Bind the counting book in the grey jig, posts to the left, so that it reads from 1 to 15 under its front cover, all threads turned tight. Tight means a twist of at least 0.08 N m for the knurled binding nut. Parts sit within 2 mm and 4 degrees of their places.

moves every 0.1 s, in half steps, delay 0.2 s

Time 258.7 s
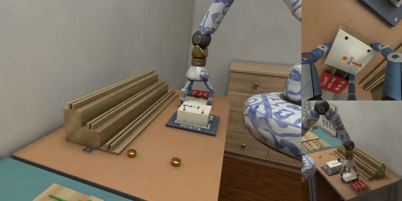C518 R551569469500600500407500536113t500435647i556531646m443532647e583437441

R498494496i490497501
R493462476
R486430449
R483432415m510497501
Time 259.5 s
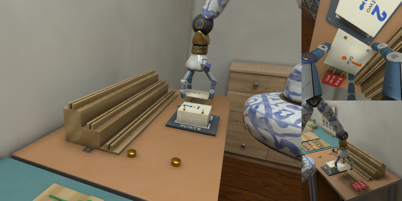C518 R546555449500600501407500536112t500435647i555530646m444531646e586426426

R487494418498498498500
R492496452
R495498478
hold
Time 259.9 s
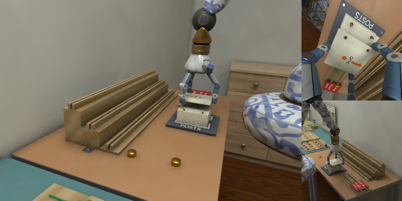C518 R542553428501600501407501536112t500435647i555530646m444531646e585422413

Ri490498501
hold
hold
Ri490497501
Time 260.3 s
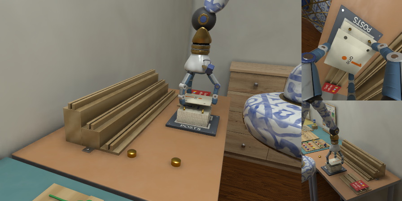C518 R542553427501600500407501536112t500435647i555530647m444531646e585422413

Rm510498501
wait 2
R498506488
R493512478
R493514480
R496516488
R498518494
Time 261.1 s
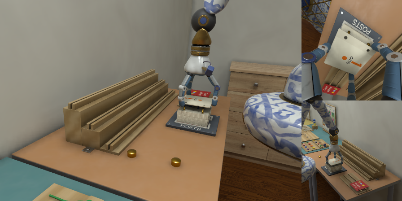C518 R541555424501600500407501536112t500435647i555530647m444531646e583423412

R498518498e488508512
R500510500
R502504500
hold
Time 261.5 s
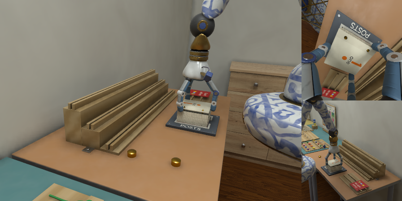C518 R541558423501600500407501536112t500435647i555530647m444531646e580425414

hold
hold
R500502500t500501501i495499501m505499501
Rt500499500i500500501m500499500
Ri501500500m499500500
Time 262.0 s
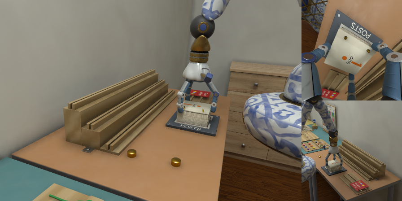C518 R541559423501600500407501536112t500435647i555530647m444531646e580425414

Rt500498500i501501500m499501500
Rt500498500i501501500m498502500
Rt500497500i502502500m498502500
Rt500497500i503502500m497502500
Ri503502500
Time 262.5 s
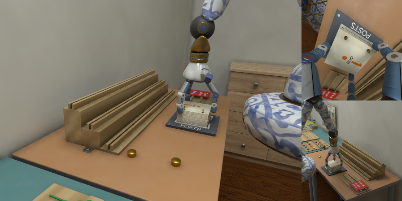C518 R541559423501600500407501536116t500433648i557531647m442532647e580425414

R500494504500502500500t500499499i502502500
R502470512500512500500m500501500
R509454526500528500500t500497499i502503499m498502500
R518470549500558500500i503502500
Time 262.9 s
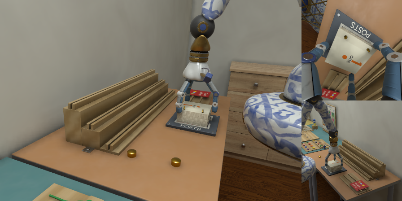C518 R541558423501600500407501537123t500430647i560534647m439534647e580425414

R523494573500584500500m498502500
R525504583500594500500i501501500
R527506583500596500500
R527506581500596502500
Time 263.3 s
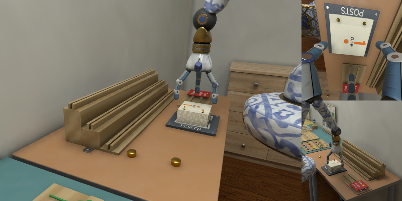C518 R545553435501600500435501576129t500427646i563536647m437536647e586422414

R525506581502596502500
R525506583502596500500
R525506581500594500500
R525506581500594500500
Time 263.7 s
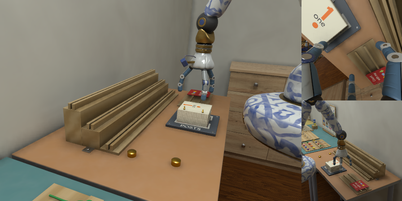C518 R551554453500600500503500600129t500427646i563536647m437537647e585424419

R527506581500594500500
R525506581502594500500
R525506581502594500500
R525506581500596500500
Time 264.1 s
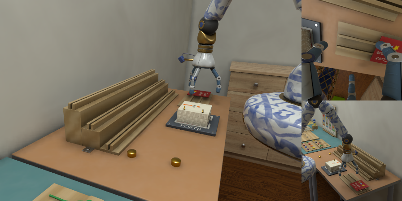C518 R557555471500600499569501573130t500427646i563536647m437537647e581428425

R527506581500596500500e481530537
R527506581500594500500e483534537
R525510577500588500500e479538535
R518520559500568500500e479538533
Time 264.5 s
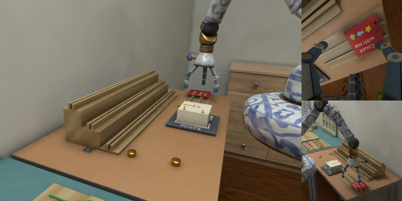C518 R563557489500600499600500509130t500427646i563536647m437537647e577435433

R509530536502544500500e485532527
R505524516502520500500e493520516
R502514504e496508508
Re498502502
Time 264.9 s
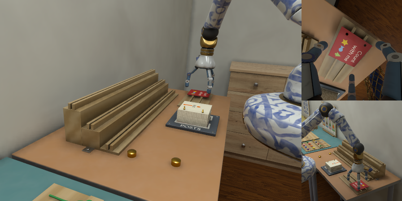C518 R566562500500600499593500464130t500427646i563536647m437537647e573443440

hold
R500500498500500500500
hold
hold
R500500500
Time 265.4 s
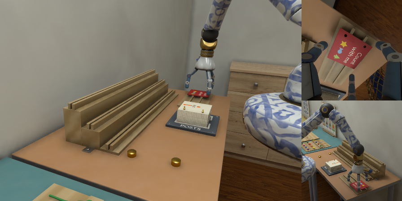C518 R566563500500600500593500464130t500427646i563536647m437537647e572444441

R500510500
R500520498
R500526498500502500500
R500524498t500504500i498499500m502498500
R500516500t500509500i493496500m507496500
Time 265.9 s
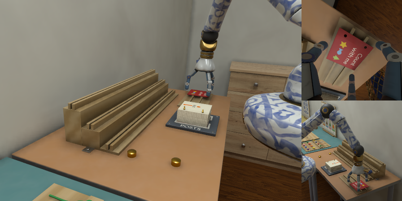C518 R566565500500600500593500464130t500427646i563536647m437537647e572445442

Rt500512500i490494500m510494500
Rt500509500i490494500m510494500
R500500500t500502500i500499500m501500500
Rt500497501i496498501m505498501
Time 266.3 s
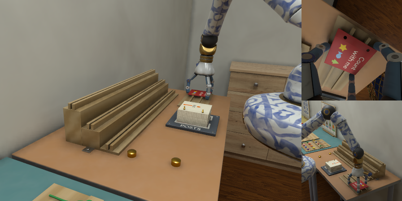C518 R566569499500600500593500463115t500435646i557533647m443533647e571447443

Rt500501501i490495501m510495501
Rt500502501
Ri491496501
R500494500
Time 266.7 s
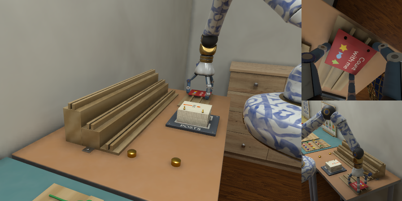C518 R566569499500600500593500463113t500435647i556531647m444532647e571447443

R500472500m509497501
R498450496500496500500
R493450476500472500500
R488464456500444498500i491498501
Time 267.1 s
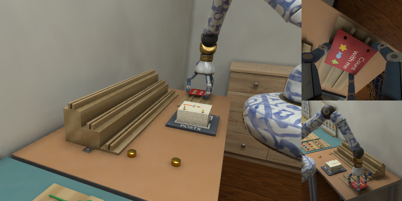C518 R566566500500600500593500463112t500435647i556530647m444531647e572446442

R482476443502424498500
R479484435502416500500
R479488429500412500500
R477488429500410500500
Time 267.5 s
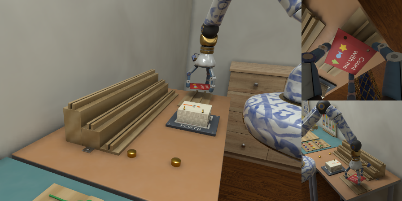C518 R563557490500600501600500507112t500435647i556531647m444531647e576435433

R477488431500410498500i491497501
R479488431500410498500
R479490431498410500500
R477490431498410500500
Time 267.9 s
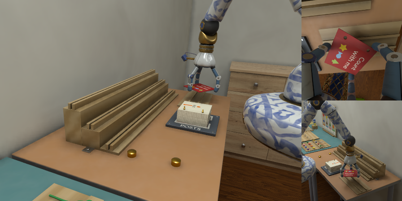C518 R559555476500600501578499562112t500435647i556531647m444531647e580430427

R477494431500412500500e521482481
R477496429500412500500
R479498431500412498500
R477498429500410498500
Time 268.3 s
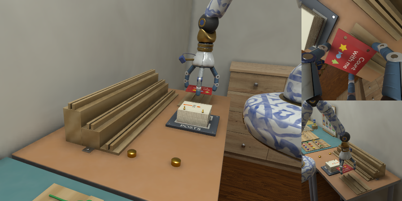C518 R553554459500600501513499599112t500435647i556531647m444531647e585425421

R477498429498410500500
R477498431498412500500
R479498431500412500500
R479498431500414500500
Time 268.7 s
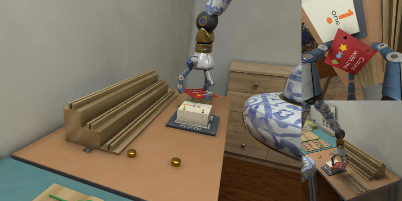C518 R548553445500600501455499589112t500435647i556531647m444531647e586423417

R480498439498430498500
R482500451498450498500m510498501
R489500468498474500500
R495500484498492500500
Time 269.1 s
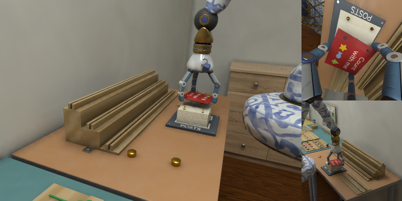C518 R544553431500600500411500547112t500435647i556531647m444531647e586422414

Ri491498501
Rm509497501
hold
hold
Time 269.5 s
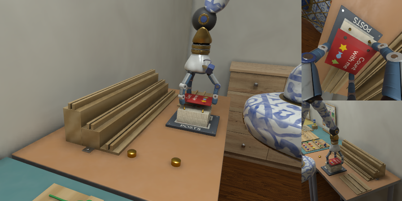C518 R542553427501600500407501535112t500435647i556531647m445531647e585422413

hold
R496506488
R493512480
R493516482500502500500
R496516488
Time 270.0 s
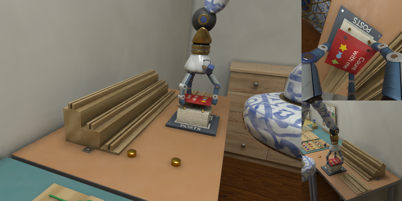C518 R542553426501600499407501536112t500435647i556531647m444531647e585423413

R500518494
R500516496
R500510500i490498501
R500506500
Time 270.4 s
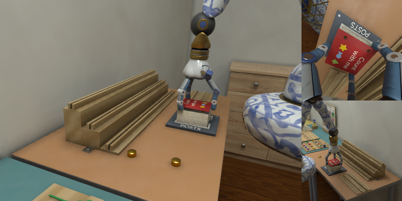C518 R541557423501600499407501537112t500435647i556531647m444531647e581424413

hold
hold
Rm510497501
hold
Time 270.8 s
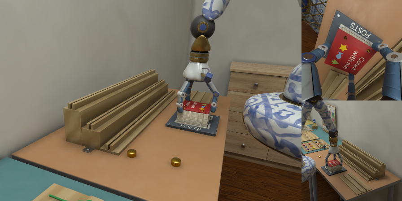C518 R541559423501600499407501537112t500435647i556531647m444531647e580425414

Ri493498501m507498501
Rt500501500i498499500m502499500
Rt500499500i501500500m499500500
Rt500498500i501501500m499501500
Rt500498500i501501500m499501500
Rt500497500i502502500m498502500
Rt500496500i503502500m497502500
Rm497502500
Ri501502500
Rm499501500
Rt500500499
Rm500501500
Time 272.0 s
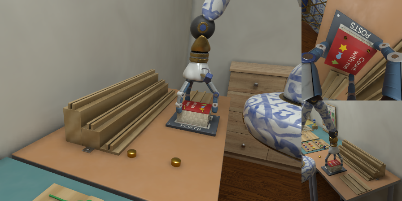C518 R541559423501600499407501537123t500430647i560534647m439534647e580425414

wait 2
R496468496500496500500
R487442484500486500500t500503500i498499500m502499500
R464456455500456500500t500509500i493496500m507496500
R439486426500428500500t500512500i490494500m510494500
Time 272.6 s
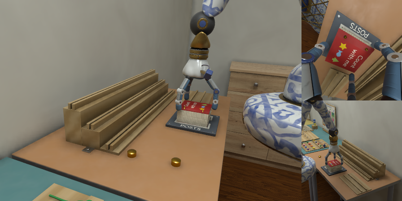C518 R540554422500600499406501534123t500430646i560534647m440535647e582424413

R426500413500416500500t500510500i490494500m510494500
R426498413500414502500t500506500i490494500m510494500e454522502
R426498413500412502500t500504500i490494500m511494500
R426500413500412502500t500505500i490494500m511494500
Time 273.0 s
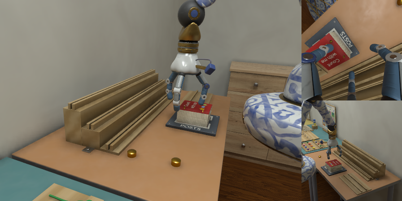C518 R527551407501600500402501482098t500442646i549528647m450529647e579424410

R426500411500414502500t500507500i490494500m510494500
R426500413500416502500t500508500i489494500m510494500
R431510419500416502500t500509500i489494500m510494500
R435524425500416500500t500512500i489494500m511494500
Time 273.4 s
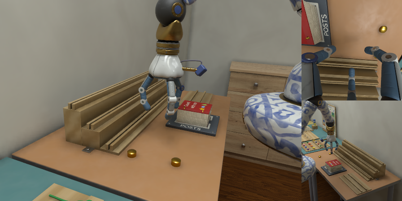C518 R510551388500600500434501425075t500449646i537521647m463521647e568431409

R441540432500420500500t500512500i495497500m506497500
R448550440498426502500t500512500i495497500m505497500
R464544457498444502500t500505500i498499499m501499499
R479530475500466502500t500502499i492496498m507496498
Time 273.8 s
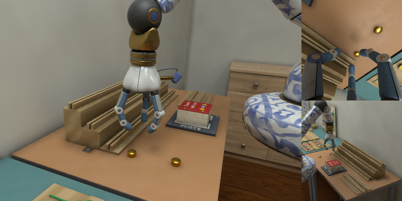C518 R495559371501600500497500400048t500465646i527515647m473515647e550447407

R490514488500482502500t500502500i499499500m502499500
R496506494t500504501
R498502498500498502500t500503501i502501501
Rt500501500i499500500m501499500
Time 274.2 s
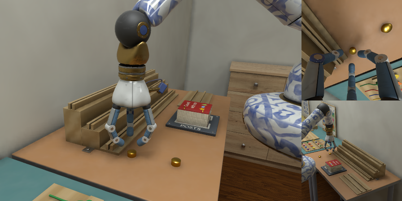C518 R492563367501600500514500401040t500468646i523513646m477513646e546452405

Rt500502500i500501500m499500500
hold
R500502502t500503500i498499500m502499500
R504508502t500502499i497498499m503499499
R508516502t500506498i492495497m508496497
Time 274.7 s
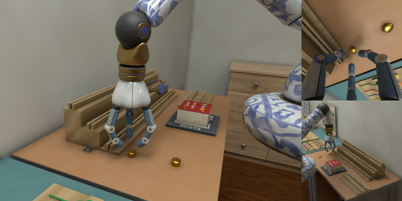C518 R492563367500600500515500401039t500472647i524514647m476513646e546452405

R508520502t500502500i499499500m501500500
R506522502498500500500t500505498i495497498m505497498
R502524500t500499501i503502502m497501502
R500522500
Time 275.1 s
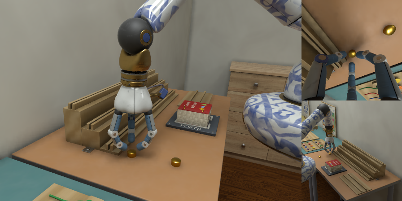C518 R493567367500600500515500401029t500476646i519511645m481511645e545453405

R500514500m497502502
hold
hold
Rt500503500i497498500m503499500
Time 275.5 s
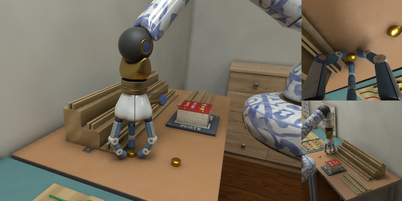C518 R494571367500600500515500401033t500475647i521512647m479512647e544455405

Rt500505500i495497500m505497500
Rt500505500
Rt500505500i496497500m504497500
Rt500504499i495497498m505497498
Rt500508497i489494495m510494495
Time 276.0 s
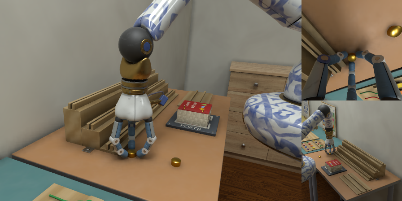C518 R494571367500600500515500401023t500480647i517510647m483510647e544455405

Rt500511494i484491491m515491491
Rt500510495i486492492m514492492
Rm514493493
Rt500510495i486492492m515493492
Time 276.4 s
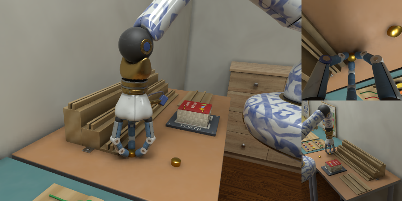C518 R494571367500600500515500401018t500483646i515508646m485508646e544455405

Ri485492492
Rm515492492
hold
hold
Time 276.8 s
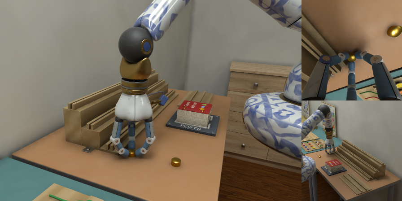C518 R494571367500600500515500401017t500484645i514508646m485508646e544455405

R508470506500496500500
R519440515500488500500
R545424536502472500500e552442542
R570422555502456500500
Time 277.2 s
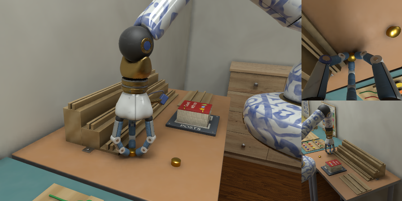C518 R495567368500600500517500401017t500484645i514508646m485508646e547451407

R589438570502452500500
R597460578502456498500
R601482582502462496500
R605496584500466496500
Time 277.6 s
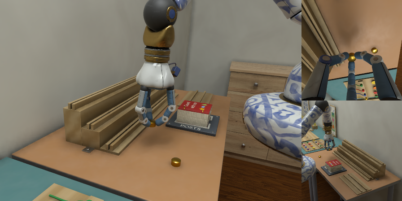C518 R510552380499600500546501411017t500484645i514508646m485508646e565436418

R607504584500468498500
R603504582502470498500
R587504571502476498500
R568502555502480498500
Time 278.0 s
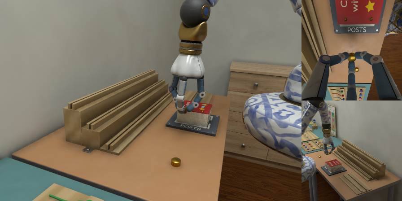C518 R533551398499600500566500425017t500484645i514508646m485508646e584427424

R541502532500488498500
R519500513500496498500
R504500504
hold
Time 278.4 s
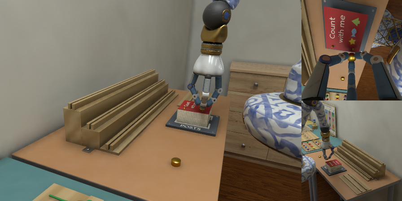C518 R546551407499600499575500434017t500484645i514508646m485508646e593424426

hold
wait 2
R502506504
R502512510m516493492
R500514510
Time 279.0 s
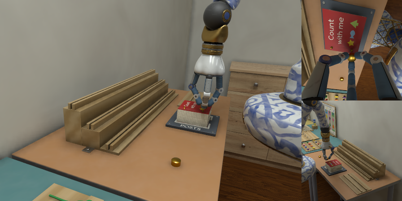C518 R546551408500600500575500434017t500484645i514508646m485508646e593424426

R500514506
R500512504
R500512502
hold
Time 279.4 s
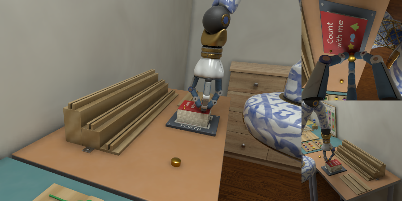C518 R546554409500600500575500434017t500484645i514508646m485509646e591425427

hold
R500506502
hold
hold
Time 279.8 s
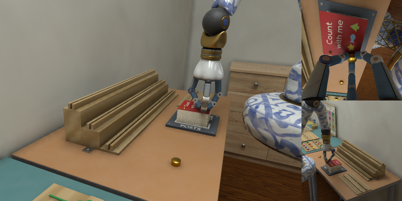C518 R546555409500600500575500434016t500485644i514508646m485509646e590426428

hold
R502504500500548500500
R502504500498596500500t500507497i484494492m516491491
R502502500498614500500
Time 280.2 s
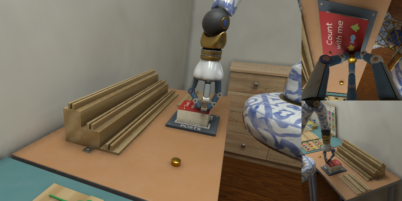C518 R546555409500600500575500434016t500485644i514507646m485509646e590426428

R500502500498616500500
R500502500500618500500
R500500500500618500500
R500498498498616500500
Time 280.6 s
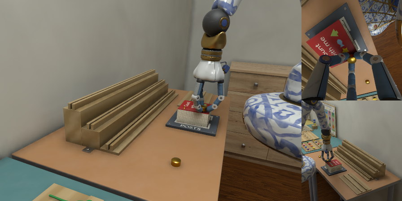C518 R546556410500600500507500400016t500484645i514507645m485508646e588423420

R500500500498614500500t500509496i485496492
R500500502500614500500
R500500500500616500500
R500500500498616502500
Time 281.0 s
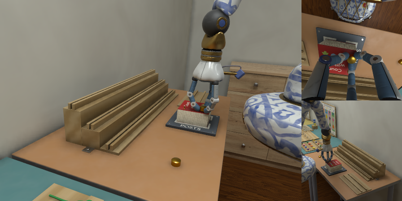C518 R546556410500600500421500439016t500484645i513507645m485508646e586422412

R500498500498616502500
R502498500498616500500
R500500502500614500500
R500500502500614500500
